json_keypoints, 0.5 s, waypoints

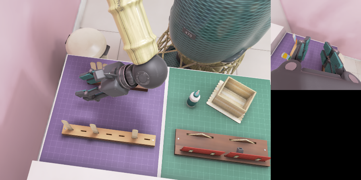R 636 -78 188, 44 -63 -64, -82 -58 1, 45. Camera 793 230 899, -32 -25 -91, -67 74 3
{"arm": {"points": [583.0, -2.6, 264.2, 662.8, -59.6, 187.7, 609.7, -97.2, 188.0]}}

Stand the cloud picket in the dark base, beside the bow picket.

{"arm": {"points": [688.2, 4.7, 246.0, 769.4, -53.2, 171.8, 716.4, -91.0, 171.9]}}
